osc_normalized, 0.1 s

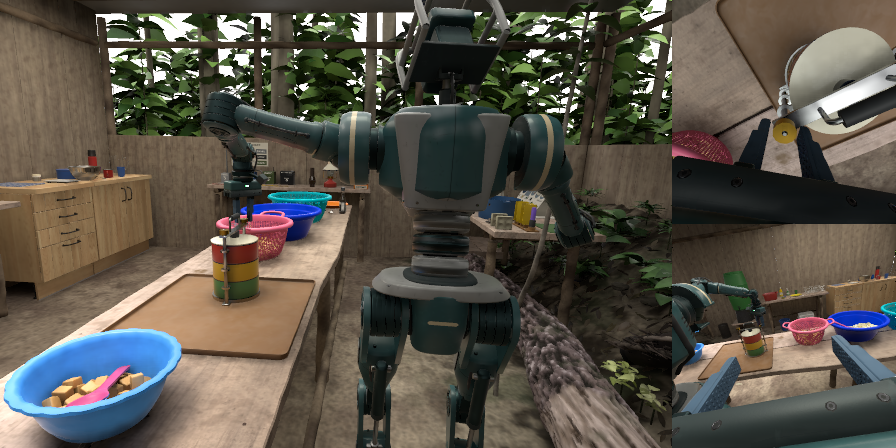R 411 -180 436, 2 100 -7, 100 -1 8, 110. L 234 577 228, 1 1 -100, -77 64 0, 33. Base. Camera -921 152 459, 97 11 -20, 11 -99 2

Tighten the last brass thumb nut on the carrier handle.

[0.000, 0.000, 0.000, 0.000, 0.000, 0.000, -1.00, 0.000, 0.000, 0.000, -0.004, -0.005, 0.353, 0.26, 0.000, 0.000, 0.000]
